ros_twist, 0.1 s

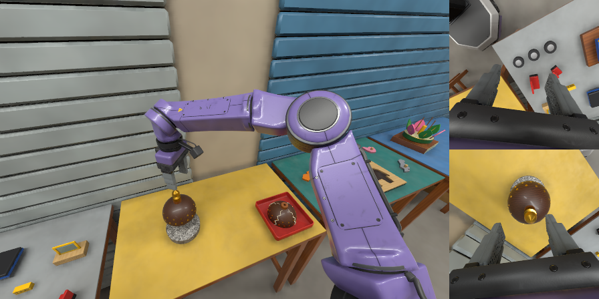R 551 -101 1085, 0 0 -100, -71 70 0, 65. L 321 361 1055, 0 0 -100, 71 71 0, 70. Base. Head -29 36. Camera 127 -40 1483, 71 -39 -58, -48 -88 0

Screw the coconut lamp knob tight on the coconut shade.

right_twist: {linear: {x: -0.023, y: -0.166, z: 0.012}, angular: {x: 0.00, y: 0.00, z: 0.00}}
right_gripper: {position: 0.068}
left_twist: {linear: {x: 0.000, y: 0.000, z: 0.000}, angular: {x: 0.00, y: 0.00, z: 0.00}}
left_gripper: {position: 0.070}
cmd_vel: {linear: {x: 0.000, y: 0.000}, angular: {z: 0.00}}
head: {pan: 0.00, tilt: 0.00}
